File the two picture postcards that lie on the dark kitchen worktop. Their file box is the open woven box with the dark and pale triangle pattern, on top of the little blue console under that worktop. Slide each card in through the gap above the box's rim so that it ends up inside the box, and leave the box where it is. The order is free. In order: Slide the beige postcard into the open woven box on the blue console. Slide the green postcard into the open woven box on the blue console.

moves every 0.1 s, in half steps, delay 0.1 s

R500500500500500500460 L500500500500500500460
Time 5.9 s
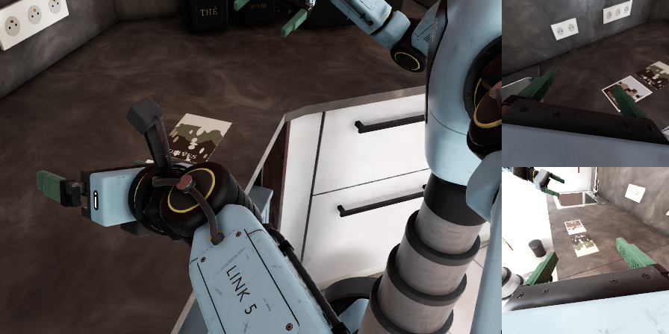C539 R504585474440529425420477555110e599608496 L453586353429533562570536561110e526558253

R496502494501502498460 L500500500499500502460
R486506485499506496460 L502502501499500504460
R472512469501514490460 L506506502497500508460
R459520452501522484460 L511508504495500513465
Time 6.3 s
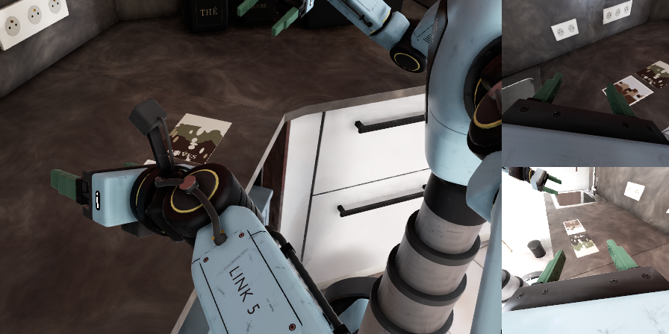C539 R501586470438532429422480559064e598608496 L454587354428531562569539561067e526559253

R451524441503528480460 L514510507493502519500
R446526437503532478460e464508488 L520512509490502522500
R446526437501532477465e450512481 L526516511488500528500
R446526437501532477500e439512475 L531518513487502531500
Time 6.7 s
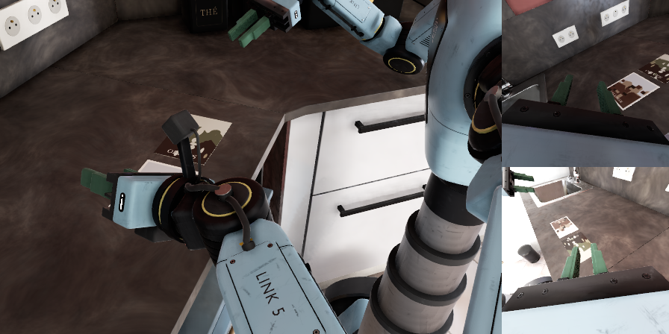C539 R491591459431542442432489573014e593609494 L457589355424525560563552558046e526561254

R447526438504532476500e431512468 L537520515486502533500
R449526438504532476500 L539520516486502533500
R449526440501532477500 L545522518486502533500
R451526441501532477500 L547524516485502533500
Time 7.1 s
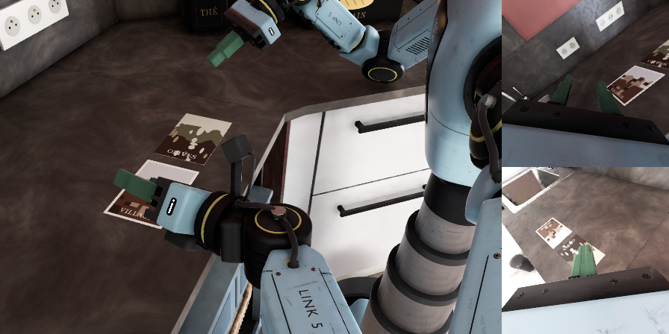C539 R478597444428557461453500588000e574612485 L466594359420509560546573550046e527571255

R451526441503532478500 L553528518483502532500
R451526441504532476500 L559532520481502531500
R453524439501532477500 L562540521479502531500
R453524439501532477500e422470450 L568548523478502528500
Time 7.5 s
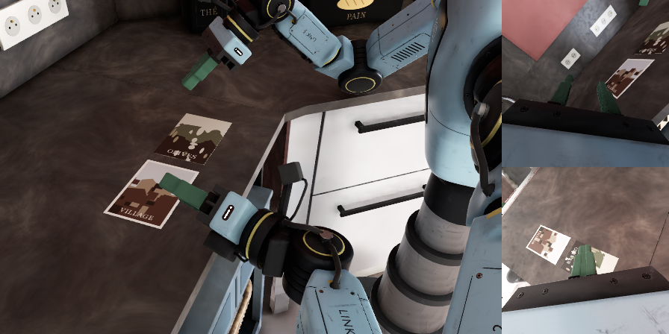C539 R469602432431568477472504596000e561612475 L477600362420500560530587540046e530579257

R453524439503532478500e419448470 L572556525476502526500
R451526441504532476500e419436472 L571562527473502523500
R452530437501532477500e421432460 L564564528472502520500
R452532437501532477500e426428451 L553560529475502517500
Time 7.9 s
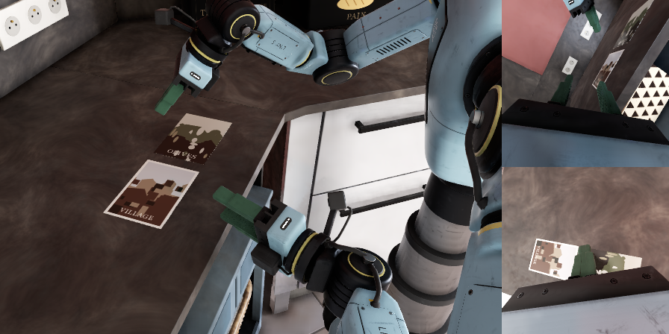C539 R457608417442581495499505600000e540599464 L493614368421496561511597520046e537595263

R452540437501532477500e430426438 L538556532476502515500
R451546434501532477500e438424422 L522548535479502512500
R456550438501528479500e450430413 L508540532483502507500
R463550447500524483500e464438414 L499530527488502504500
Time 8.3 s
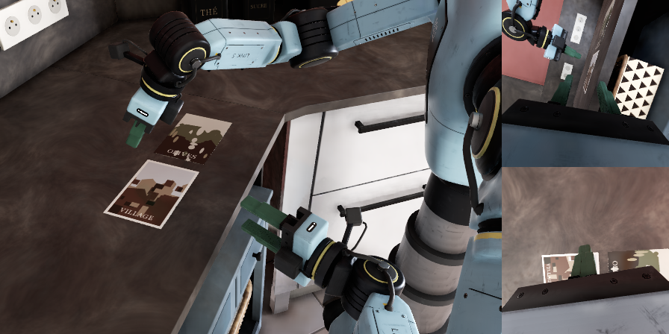C539 R447616405455589508521502598000e529586452 L499624374422498562502600507046e540603268

R475542462498518487500e479454425 L497522522490502503500
R483528475499510491500e491468446 L497514516493502502500
R492516487498504495500 L497508508
R498506495498502499500
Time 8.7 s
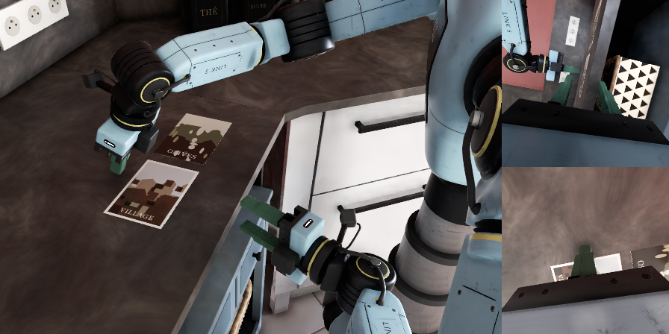C539 R442624398464592513532499595000e523576436 L498628378422500563500600500046e540607272

hold
hold
hold
R499508496
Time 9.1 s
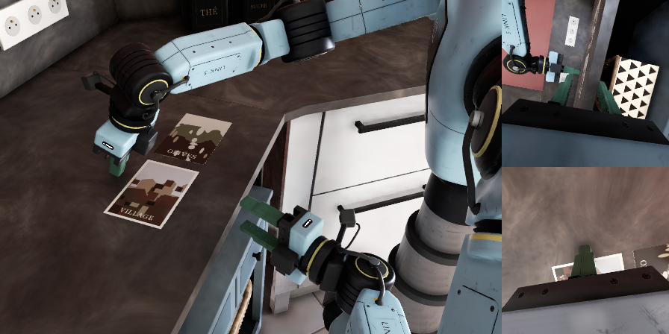C539 R442624397464592512532500595000e523575435 L498628378422500563500600500046e540607272

R496520488
R496524486
R501520492
R505514498
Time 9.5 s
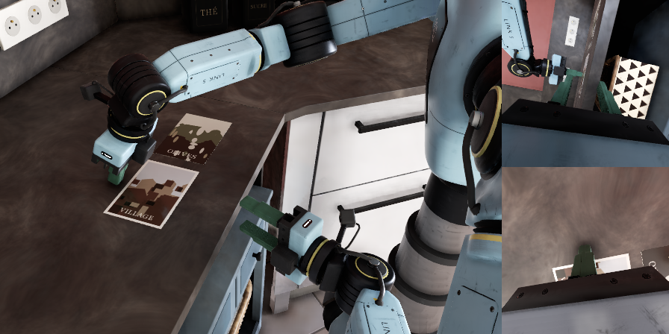C539 R442627396464592513532500595000e523576432 L498628378422500563500600500046e540607272

R512514496
R524512491
R539510486
R555510481
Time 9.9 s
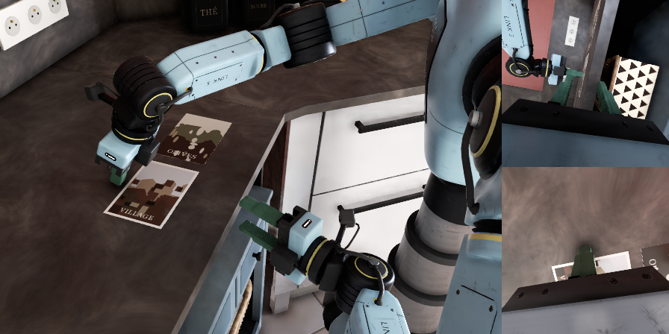C539 R444627395462592513532500595000e524577434 L498628378422500563500600500046e540607272

R565510476
R570510475
R569510479
R571510478
